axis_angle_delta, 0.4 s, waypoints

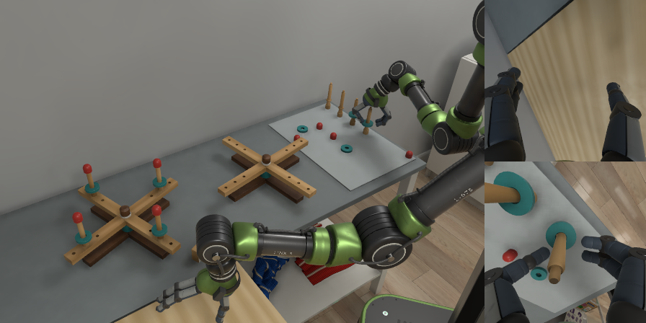R 344 -544 62, 3 -1 -100, -99 -14 -2, 43, tips 0 -30 129, 12 30 131, -12 30 131. L 673 471 135, 49 21 -85, -78 -33 -53, 126, tips 0 75 145, 12 -74 147, -12 -74 147. Base. Camera 398 1017 1033, 22 -76 -62, -96 -29 1

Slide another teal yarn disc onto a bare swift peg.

right position: 2.0 9.6 -0.3; rotation: 0.50 0.87 -0.02 1.1; gripper: 4.6; thumb: 0.0 -0.1 0.0; index: 0.0 0.2 0.0; middle: 0.0 0.1 0.0
left position: 0.0 0.1 0.0; rotation: -0.94 -0.34 0.02 0.1
base: 0.0 0.0 0.0
